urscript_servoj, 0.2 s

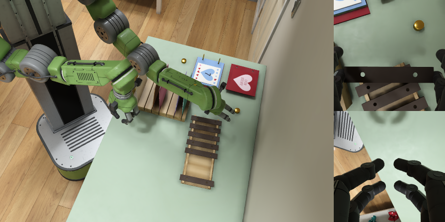R joints -36 14 88 11 68 -157 84, 468 86 231, -6 -2 -100, 94 34 -6, 12, tips 19 -14 147, 18 14 147, -18 14 146, -18 -14 146. L joints 16 32 23 49 17 -131 -137, 572 463 99, -17 47 -86, 94 33 -1, 126, tips 18 73 146, 18 -73 147, -18 -74 146, -18 74 146. Torso joints 684. Base. Camera 1002 -160 1219, -40 33 -85, 57 82 6
servoj([-0.6329, 0.2399, 1.5446, 0.1882, 1.1949, -2.7330, 1.4702]) # right
rq_move(230) # right
set_thumb([0.019, -0.014, 0.147]) # right
set_index([0.018, 0.014, 0.147]) # right
set_middle([-0.018, 0.014, 0.146]) # right
set_ring([-0.018, -0.014, 0.146]) # right
servoj([0.2749, 0.5502, 0.4053, 0.8587, 0.2892, -2.2837, -2.3827]) # left
rq_move(0) # left
set_thumb([0.018, 0.073, 0.146]) # left
set_index([0.018, -0.073, 0.147]) # left
set_middle([-0.018, -0.074, 0.146]) # left
set_ring([-0.018, 0.074, 0.146]) # left
set_torso([0.684])
set_base([0.000, 0.000, 0.0000])

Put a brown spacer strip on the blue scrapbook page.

servoj([-0.6339, 0.2370, 1.5486, 0.1876, 1.1947, -2.7344, 1.4716]) # right
rq_move(231) # right
set_thumb([0.019, -0.014, 0.146]) # right
set_index([0.018, 0.013, 0.146]) # right
set_middle([-0.018, 0.014, 0.147]) # right
servoj([0.2756, 0.5462, 0.4085, 0.8623, 0.2922, -2.2864, -2.3821]) # left
set_thumb([0.018, 0.073, 0.147]) # left
set_middle([-0.018, -0.057, 0.151]) # left
set_ring([-0.018, 0.057, 0.151]) # left
set_base([-0.008, 0.013, 0.0987])
